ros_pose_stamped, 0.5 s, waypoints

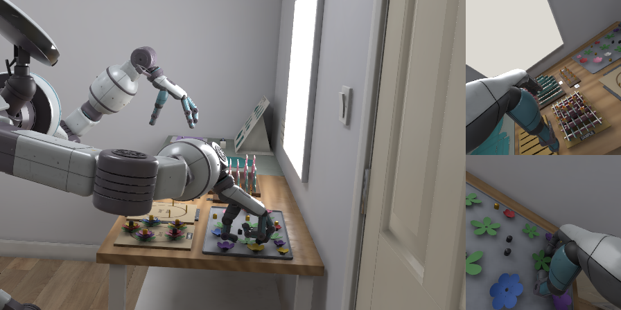R 783 17 7, 0 0 -100, 100 -6 0, 28, tips 24 25 133, 25 92 135, 9 55 92. L 501 623 242, 0 0 -100, -100 0 0, 119, tips 21 14 152, 30 -130 154, 6 -130 154. Camera 742 -1548 538, -1 98 -18, 100 2 7
right_pose: {position: {x: 0.7828, y: 0.0171, z: 0.0073}, orientation: {x: 0.727, y: 0.686, z: -0.002, w: 0.000}}
right_gripper: {position: 0.0282}
right_thumb: {thumb_x: 0.0242, thumb_y: 0.0247, thumb_z: 0.1334}
right_index: {index_x: 0.0247, index_y: 0.0919, index_z: 0.1354}
right_middle: {middle_x: 0.0087, middle_y: 0.0547, middle_z: 0.0925}
left_pose: {position: {x: 0.5008, y: 0.6228, z: 0.2419}, orientation: {x: 0.707, y: -0.707, z: 0.000, w: 0.000}}
left_gripper: {position: 0.1190}
left_thumb: {thumb_x: 0.0214, thumb_y: 0.0135, thumb_z: 0.1519}
left_index: {index_x: 0.0299, index_y: -0.1296, index_z: 0.1536}
left_middle: {middle_x: 0.0058, middle_y: -0.1301, middle_z: 0.1545}

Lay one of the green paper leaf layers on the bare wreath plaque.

right_pose: {position: {x: 0.7828, y: 0.0168, z: 0.0033}, orientation: {x: 0.727, y: 0.686, z: -0.002, w: 0.000}}
right_gripper: {position: 0.0287}
right_thumb: {thumb_x: 0.0244, thumb_y: 0.0247, thumb_z: 0.1338}
right_index: {index_x: 0.0237, index_y: 0.0928, index_z: 0.1352}
right_middle: {middle_x: 0.0087, middle_y: 0.0546, middle_z: 0.0932}
left_pose: {position: {x: 0.5008, y: 0.6229, z: 0.2419}, orientation: {x: 0.706, y: -0.708, z: 0.000, w: 0.000}}
